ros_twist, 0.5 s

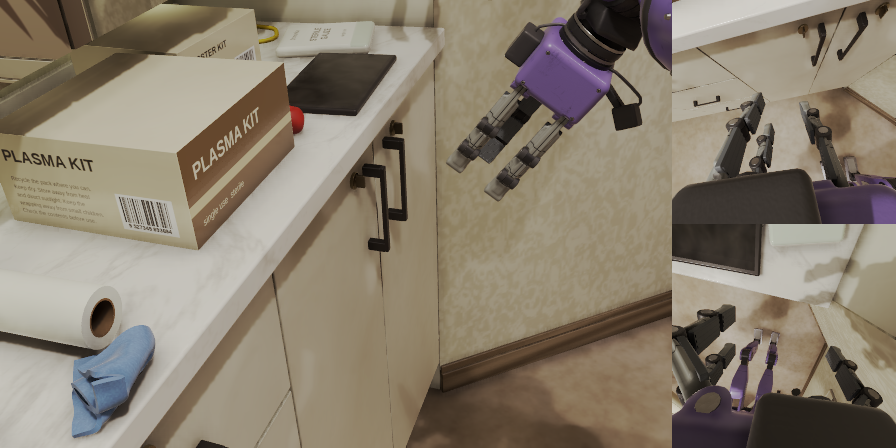R 652 -96 1041, 0 0 -100, 0 -100 0, 128. L 498 300 916, 58 0 -82, 0 -100 0, 48. Camera 346 1060 1322, 36 -77 -53, -93 -37 -9

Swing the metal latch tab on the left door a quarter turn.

right_twist: {linear: {x: 0.000, y: 0.000, z: 0.000}, angular: {x: 0.00, y: 0.00, z: 0.00}}
right_gripper: {position: 0.128}
left_twist: {linear: {x: 0.088, y: -0.068, z: -0.107}, angular: {x: 0.00, y: -0.71, z: 0.01}}
left_gripper: {position: 0.026}
